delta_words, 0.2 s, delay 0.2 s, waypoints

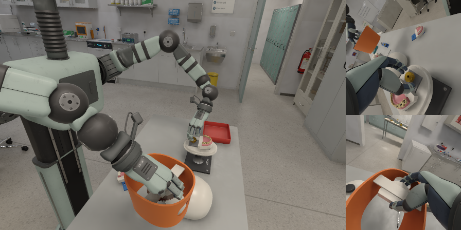R -2 348 300, 24 91 35, 82 0 -57, 54, tips 12 6 105, 20 74 105, 5 71 105, -8 37 47. L 112 461 673, 1 100 0, 55 0 83, 37, tips 12 -15 104, 20 -64 105, 5 -64 105, -8 -34 55. Base. Camera 1448, 2 47 88, 100 -4 0

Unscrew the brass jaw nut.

R left 1 up 1 tipaway 0 close 15t503528495i498485499m500486497r500500500 L down 8 cw 2 close 9t500496500i500506500m500504500r500500499 B500500500
